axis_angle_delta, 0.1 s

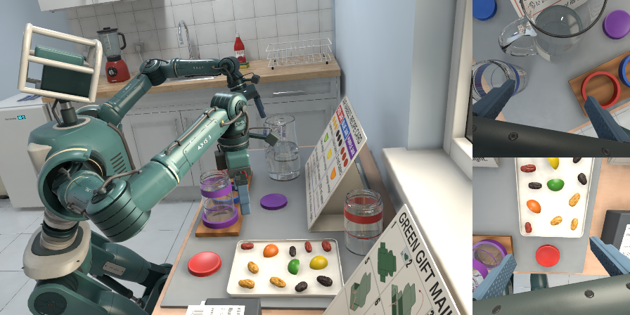R 412 -366 211, 0 -1 -100, -12 -99 1, 110. L 590 174 201, 22 -24 -95, -87 -48 -8, 104. Base. Camera 265 -1125 637, 17 90 -39, 96 -24 -12

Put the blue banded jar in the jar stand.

right position: 0.0 0.0 0.0
left position: 4.7 3.0 -0.9; rotation: -0.19 0.02 0.98 13.8
base: 0.0 0.0 0.0
